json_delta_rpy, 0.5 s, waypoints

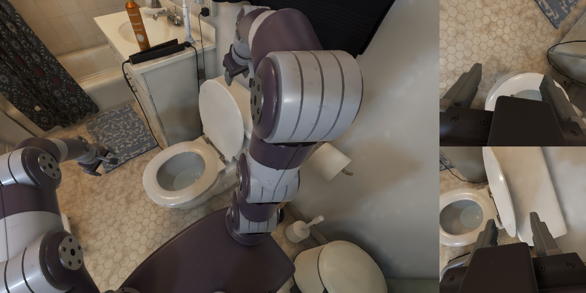R 404 -403 539, 46 -25 -86, -16 -97 19, 53. L 615 128 215, 36 -4 -93, 48 -85 22, 94. Camera 0 -43 881, 48 -34 -81, -58 -81 0

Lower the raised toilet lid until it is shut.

{"right": {"position": {"x": 0.4, "y": 0.0, "z": -77.8}}, "left": {"position": {"x": -0.5, "y": 0.5, "z": -78.2}}}
